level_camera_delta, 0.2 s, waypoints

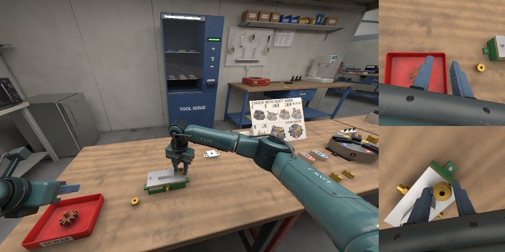R -38 434 405, 0 100 0, 92 0 -38, 36. L -363 340 248, 0 75 66, 100 0 0, 30. Base. Camera 507, 0 46 89, 100 0 0

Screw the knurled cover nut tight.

R500500500500446500500 L500500500 B500500500
